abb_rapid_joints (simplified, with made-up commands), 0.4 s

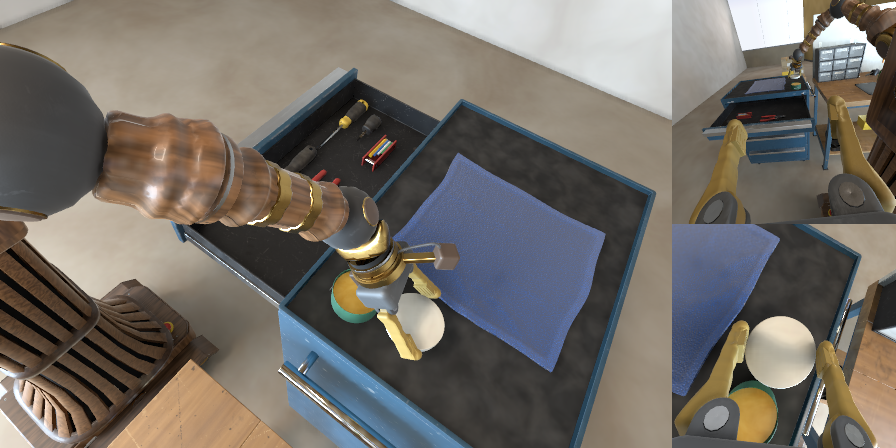R joints 154 54 -27 87 81 35 101, 369 -750 183, 13 -61 -78, -98 -21 0, 83. L joints 139 43 21 113 50 -56 53, 429 107 366, 2 -100 -7, -99 -3 13, 100. Torso joints 479. Camera 112 -740 707, 50 28 -82, 58 -81 8
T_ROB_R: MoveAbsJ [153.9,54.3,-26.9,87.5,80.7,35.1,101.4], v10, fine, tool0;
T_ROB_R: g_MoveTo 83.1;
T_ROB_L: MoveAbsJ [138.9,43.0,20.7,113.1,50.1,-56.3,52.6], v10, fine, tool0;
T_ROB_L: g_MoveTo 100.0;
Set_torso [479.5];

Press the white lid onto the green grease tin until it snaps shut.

T_ROB_R: MoveAbsJ [154.3,52.4,-27.0,91.7,78.0,36.0,106.6], v50, fine, tool0;
T_ROB_R: g_MoveTo 72.0;
T_ROB_L: MoveAbsJ [138.9,43.0,20.6,113.1,50.1,-56.3,52.6], v10, fine, tool0;
